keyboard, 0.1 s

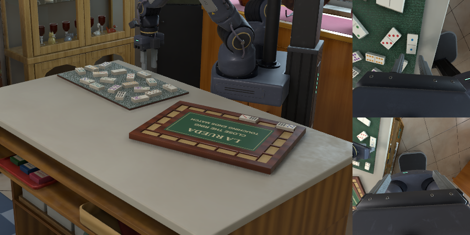R 64 397 2302, 0 100 0, 35 0 93, 110. L -87 654 2104, 0 100 0, 74 0 67, 37. Base. Camera 713, 1 38 92, 100 -3 0

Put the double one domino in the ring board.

L> a5 f3 w5
